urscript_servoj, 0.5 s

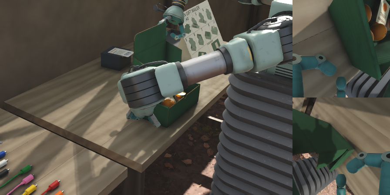R joints 86 37 -89 65 -82 88 -100, 600 -160 1003, -7 61 -79, 9 -79 -61, 84, tips 0 -112 126, 16 10 108, -16 9 109. L joints 68 53 -99 103 -100 46 -51, 454 168 820, 8 -54 -84, 13 -83 55, 84, tips 0 112 126, 16 -9 108, -16 -10 108. Torso joints 407. Base. Camera -174 1151 1539, 48 -74 -48, -82 -57 5
servoj([1.4987, 0.6377, -1.5586, 1.1355, -1.4325, 1.5333, -1.7409]) # right
rq_move(105) # right
set_thumb([0.000, -0.112, 0.126]) # right
set_index([0.016, 0.010, 0.108]) # right
set_middle([-0.016, 0.009, 0.109]) # right
servoj([1.1841, 0.9223, -1.7290, 1.8057, -1.7510, 0.7970, -0.8909]) # left
rq_move(105) # left
set_thumb([0.000, 0.112, 0.126]) # left
set_index([0.016, -0.009, 0.108]) # left
set_middle([-0.016, -0.010, 0.108]) # left
set_torso([0.407])
set_base([0.000, 0.000, 0.0000])

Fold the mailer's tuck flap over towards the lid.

servoj([1.4956, 0.6209, -1.5536, 1.1492, -1.4351, 1.5192, -1.7170]) # right
rq_move(104) # right
set_index([0.016, 0.009, 0.108]) # right
set_middle([-0.017, 0.009, 0.109]) # right
servoj([1.1829, 0.9209, -1.7284, 1.8046, -1.7555, 0.7927, -0.8867]) # left
set_thumb([0.000, 0.111, 0.126]) # left
set_index([0.016, -0.010, 0.108]) # left
set_middle([-0.017, -0.009, 0.108]) # left
